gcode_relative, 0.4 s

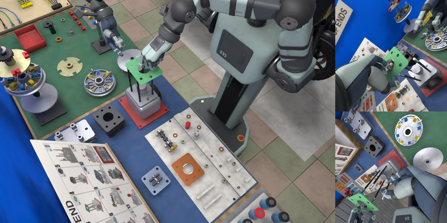R 475 -231 259, 6 99 -14, -1 -14 -99, 13, tips 13 21 104, 13 57 105, 5 36 63, -8 34 55. L 441 -98 277, 0 0 -100, -100 7 0, 7, tips 14 -24 90, 15 -52 92, 6 -37 56, -8 -35 50. Base. Camera 744 301 880, -34 -35 -88, -76 65 4

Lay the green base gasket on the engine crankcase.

T1 G91 G1 X0.0 Y0.0 Z0.2 A0.0 B0.0 C0.0 S13.0
T2 G91 G1 X-3.1 Y-28.8 Z-6.3 A0.0 B0.0 C0.0 S0.0
